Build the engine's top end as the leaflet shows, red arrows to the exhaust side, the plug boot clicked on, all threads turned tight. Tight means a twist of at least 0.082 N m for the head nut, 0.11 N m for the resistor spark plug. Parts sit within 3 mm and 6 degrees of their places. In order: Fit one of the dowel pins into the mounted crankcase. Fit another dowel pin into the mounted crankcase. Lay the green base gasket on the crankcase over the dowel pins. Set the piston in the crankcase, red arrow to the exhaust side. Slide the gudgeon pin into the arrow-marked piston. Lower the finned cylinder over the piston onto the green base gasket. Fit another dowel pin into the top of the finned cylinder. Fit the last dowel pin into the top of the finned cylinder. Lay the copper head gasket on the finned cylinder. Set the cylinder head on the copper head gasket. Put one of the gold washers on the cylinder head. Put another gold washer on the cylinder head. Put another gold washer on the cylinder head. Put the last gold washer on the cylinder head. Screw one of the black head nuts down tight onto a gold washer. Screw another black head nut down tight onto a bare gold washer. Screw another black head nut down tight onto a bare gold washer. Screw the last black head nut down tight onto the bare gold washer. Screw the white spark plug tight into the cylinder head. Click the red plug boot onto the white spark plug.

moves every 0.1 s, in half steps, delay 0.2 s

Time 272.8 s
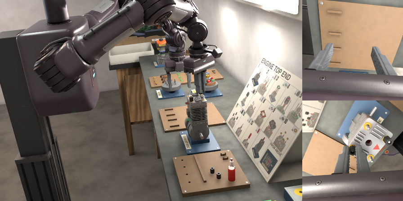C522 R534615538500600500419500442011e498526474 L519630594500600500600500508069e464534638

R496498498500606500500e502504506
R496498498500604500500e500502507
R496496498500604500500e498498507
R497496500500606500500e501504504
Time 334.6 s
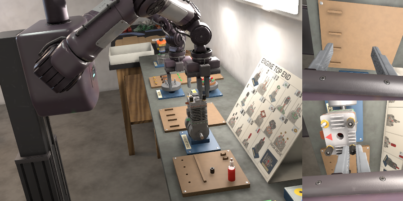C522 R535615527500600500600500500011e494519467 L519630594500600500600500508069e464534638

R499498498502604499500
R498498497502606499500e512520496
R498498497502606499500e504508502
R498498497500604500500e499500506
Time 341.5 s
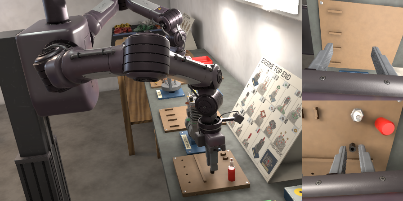C522 R532654476500600500521500402022e492548425 L519630594500600500600500508069e464534638

R497500500
R497498500500500500479
hold
hold
hold
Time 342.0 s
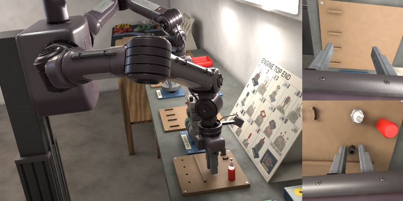C522 R532656476500600500521500402022e493549425 L519630594500600500600500508069e464534638

hold
hold
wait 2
R497476502500498500500
R496450508500488500500
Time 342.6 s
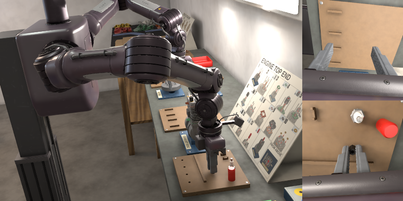C522 R532656476500600500521500402011e493549425 L519630594500600500600500508069e464534638

R493434528500462500500
R490428550500436500500
R488424564500420500500e510446543
R486424568498414501500
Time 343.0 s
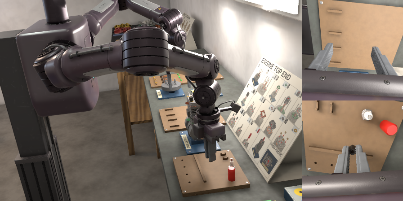C522 R531645480501600500540500408011e492544425 L519630594500600500600500508069e464534638

R488422570498412501500
R486422568500412500500
R486422568500410500500
R486424568500410500500e495446559
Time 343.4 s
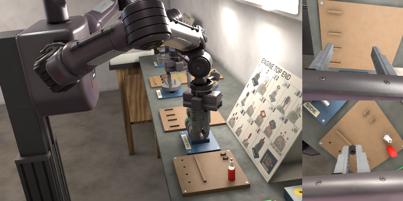C522 R529628496500600499588499453011e493532435 L519630594500600500600500508069e464534638

R486430574501410502500e492448566
R486438581501408502500
R487452588500408500500
R484466595500410500500
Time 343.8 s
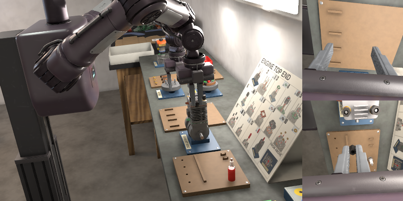C522 R527612512500600500598500520011e492521447 L519630594500600500600500508069e464534638

R483480593500414500500
R485492582500424500500
R490512550502452499500
R496528518502480499500
